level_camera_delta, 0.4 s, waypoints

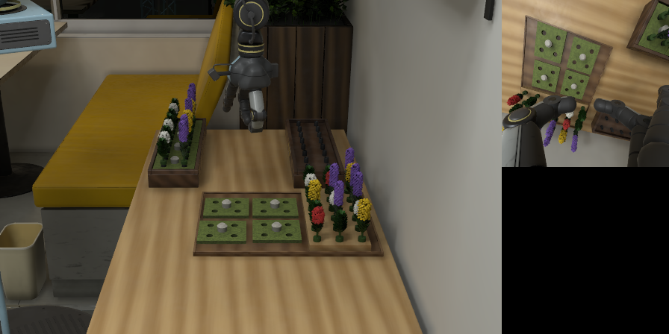R 0 563 1561, -1 100 0, -26 0 97, 27, tips 0 -27 157, 30 123 158, 0 24 160, -30 123 158. Base. Camera 780, 0 39 92, 100 0 0

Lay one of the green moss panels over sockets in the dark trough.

R543609399500520499501t500500500i500501499m500501500r500501499 B500500500
